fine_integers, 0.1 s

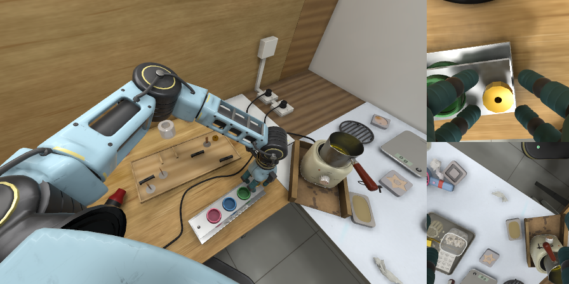R 271 -412 470, 0 0 -100, 0 100 0, 112, tips 19 -66 131, 19 66 131, -19 66 131, -19 -66 131. L 435 15 52, 0 0 -100, 80 -60 0, 33, tips 19 25 131, 19 -24 131, -19 -24 131, -19 24 131. Base. Head 26 51. Camera 121 31 627, 56 27 -78, 44 -90 0
27103,-41163,47000,-20,-31395,-24,11170,1858,-6585,13116,1857,6570,13121,-1857,6570,13121,-1857,-6569,13121,43474,1507,5211,-28055,-14016,-1,3288,1877,2474,13103,1857,-2434,13107,-1857,-2395,13094,-1857,2408,13107,0,0,0,4502,8986

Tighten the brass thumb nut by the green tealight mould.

27103,-41171,46997,-19,-31387,-19,11170,1858,-6583,13116,1857,6567,13123,-1857,6567,13123,-1857,-6567,13123,43471,1563,5219,-28042,-14019,-11,3283,1878,2479,13100,1857,-2445,13101,-1857,-2407,13090,-1857,2446,13115,7,-3,-1,4496,8984
